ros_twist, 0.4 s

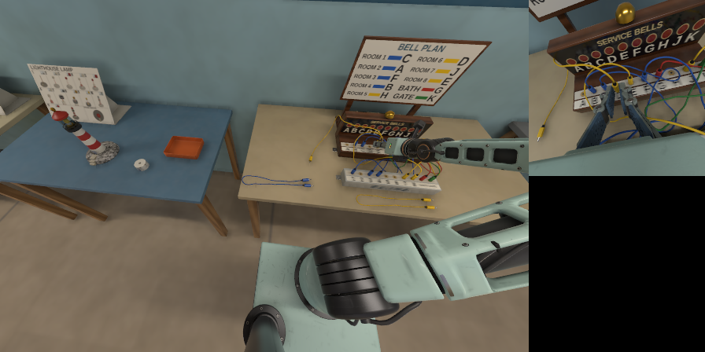R 592 -294 110, 73 3 -69, 3 -100 -2, 13. Base. Camera -11 144 687, 54 7 -84, 13 -99 0

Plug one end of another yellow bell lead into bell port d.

twist: {linear: {x: 0.083, y: 0.000, z: -0.033}, angular: {x: -0.01, y: -0.03, z: -0.03}}
gripper: {position: 0.000}
cmd_vel: {linear: {x: 0.000, y: 0.000}, angular: {z: 0.000}}
